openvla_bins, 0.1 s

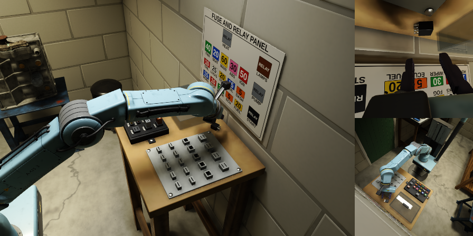R 149 -7 933, 44 24 86, -84 -23 49, 41. Base. Camera 1509, 0 -78 -63

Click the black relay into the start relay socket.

130 133 132 133 130 136 145 128 128 128
